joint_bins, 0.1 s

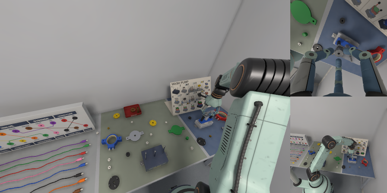R joints 47 28 92 6 56 41, 353 -388 163, -1 0 -100, -2 -100 0, 29, tips 0 -22 146, 19 11 146, -20 11 147. Torso joints 289. Base. Camera 52 183 700, 73 -24 -64, -32 -95 0

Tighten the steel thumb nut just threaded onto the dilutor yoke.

128 128 127 128 129 84 53 128 128 128 128 128 128 128 128 128 128 128 128 128
